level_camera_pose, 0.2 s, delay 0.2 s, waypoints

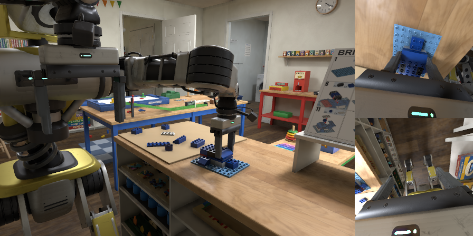R -156 96 386, 0 100 0, -78 0 -63, 110. L 163 291 741, 0 100 0, -71 0 -71, 62. Base. Camera 1144, 0 23 97, 100 -1 0
R461524346500600500422500437110 L541573435500600500429500429062 B500500500

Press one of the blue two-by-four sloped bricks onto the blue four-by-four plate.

L540577435500600500429500429052 B499500500
